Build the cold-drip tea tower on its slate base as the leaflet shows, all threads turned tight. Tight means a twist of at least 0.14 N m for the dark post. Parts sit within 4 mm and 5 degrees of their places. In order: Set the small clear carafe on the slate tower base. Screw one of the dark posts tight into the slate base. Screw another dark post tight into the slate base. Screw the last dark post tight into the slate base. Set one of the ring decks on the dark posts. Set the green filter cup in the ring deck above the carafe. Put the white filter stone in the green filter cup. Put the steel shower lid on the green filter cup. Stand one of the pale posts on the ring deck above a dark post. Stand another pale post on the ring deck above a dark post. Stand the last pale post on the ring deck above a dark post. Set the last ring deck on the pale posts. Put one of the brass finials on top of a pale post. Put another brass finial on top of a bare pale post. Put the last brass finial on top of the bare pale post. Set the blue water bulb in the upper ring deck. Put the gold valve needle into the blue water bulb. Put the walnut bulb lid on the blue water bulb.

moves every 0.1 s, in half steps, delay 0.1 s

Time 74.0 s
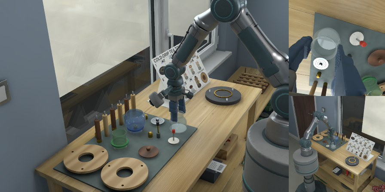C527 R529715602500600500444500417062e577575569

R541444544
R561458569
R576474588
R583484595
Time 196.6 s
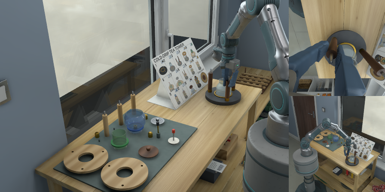C527 R603711674500600499444501583023e616583604

R514496500502616500500
R515496496502608502500
R509496495502570502500
hold
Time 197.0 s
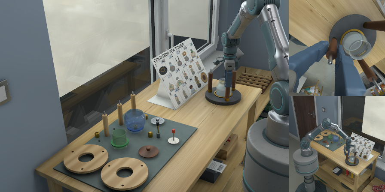C527 R605711675500600499523501597023e618583605

hold
hold
R505496495500544500500
R510496491500588500500
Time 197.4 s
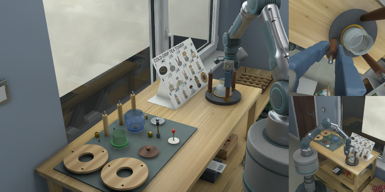C527 R605711675500600500537500593023e618583604

R510496488500606500500
R509496485500600500500
R506496489500564500500
R501498492500526500500
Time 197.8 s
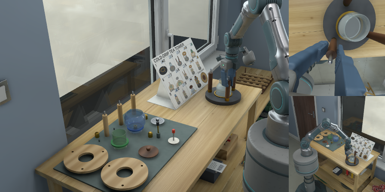C527 R607711674500600500585500552023e619582604

hold
hold
R501498496500500500513
hold
hold
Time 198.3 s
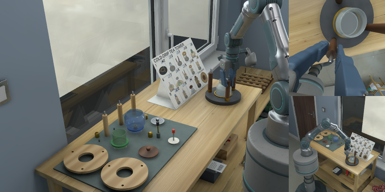C527 R607711673500600500591500542023e619582604

hold
hold
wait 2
R503496496
R504496499
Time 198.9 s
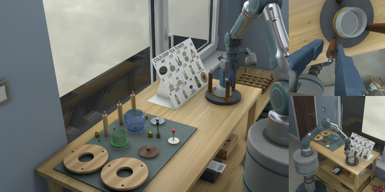C527 R607711673500600500591500542036e619582604

R504496499
hold
hold
hold
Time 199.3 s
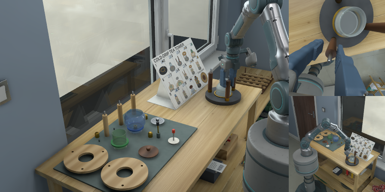C527 R608711673500600500591500542036e619582604

R500472498
R500444498
R499412496
R495392491
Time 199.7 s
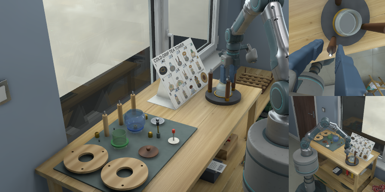C527 R608704673500600500591500542036e620579601

R484386477
R467398458498494500540
R445430432498480498540
R429464415500468500540
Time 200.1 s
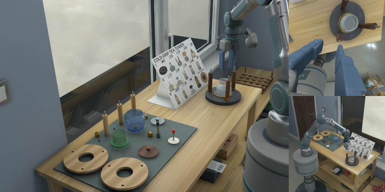C527 R602682668500600500589500545043e620569588

R421496405500462500526
R419514405498460500500
R419522403498460500500
R419522403500460502500
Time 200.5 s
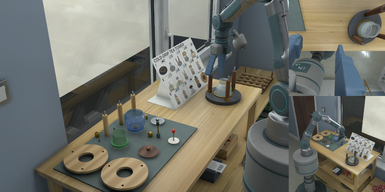C527 R583682646501600500571499571080e613562573

R419522401500460502500
R419522403498460502500
R419522405498460502500
R417522403500460502500
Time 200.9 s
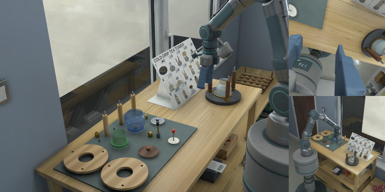C527 R568687628501600500550499587080e609561567

R417522403500462502500
R419522401498462502500
R419522403498460502500
R419522403498460502500
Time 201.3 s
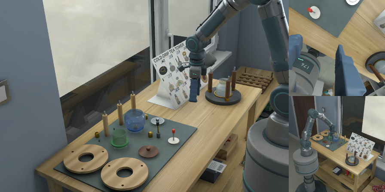C527 R551691608501600501523499597080e602561561

R417522403500460502500
R417522403500460502500
R417522403498460502500
R417522405498460502500
